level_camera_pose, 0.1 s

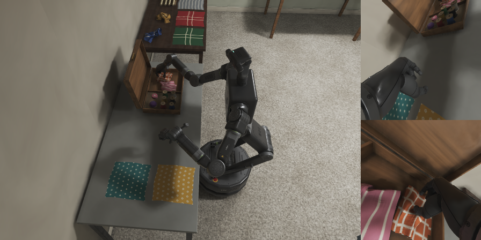R -197 1500 1695, 0 100 -1, -98 1 17, 21, tips 15 22 124, 15 72 125, 6 44 74, -10 41 65, -21 39 59. L -106 1384 933, 0 100 0, 66 0 -75, 22, tips 15 -21 125, 15 -72 126, 7 -44 74, -10 -40 66, -21 -39 59. Base. Camera 2336, -1 78 62, 100 2 0
R451875674500600499402501517021t500500500i500500500m500500500r500500500l500500500 L473846483500600500566500425022t500500500i500500500m500500500r500500500l500500500 B500500500

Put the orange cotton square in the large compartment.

R451876674500600500402500518019t500502500i500497500 L473846483499600500566500425022
